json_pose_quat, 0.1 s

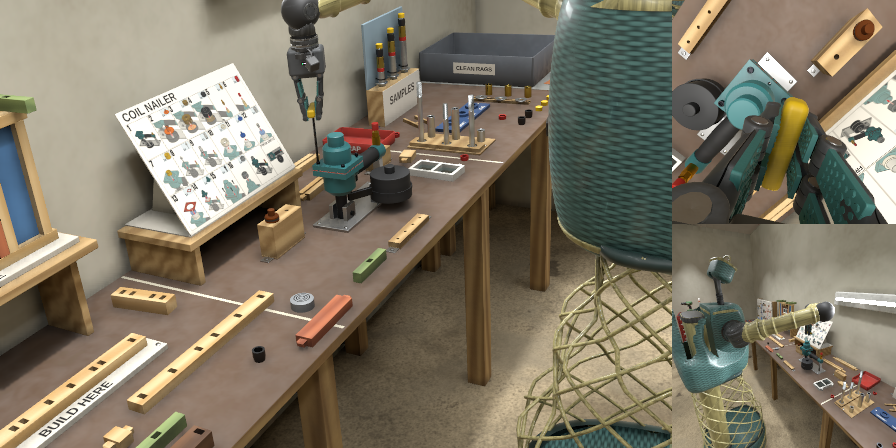R 758 -164 290, -1 0 -100, 95 30 -1, 17. Base. Camera 13 1521 845, 35 -84 -42, -93 -35 -9
{"arm": {"position": [0.758, -0.164, 0.290], "rotation": [0.004, -0.592, -0.806, 0.001], "gripper": 0.017}, "base": [0.000, 0.000, 0.000]}

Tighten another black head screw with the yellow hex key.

{"arm": {"position": [0.759, -0.163, 0.289], "rotation": [0.004, -0.757, -0.654, 0.000], "gripper": 0.000}}
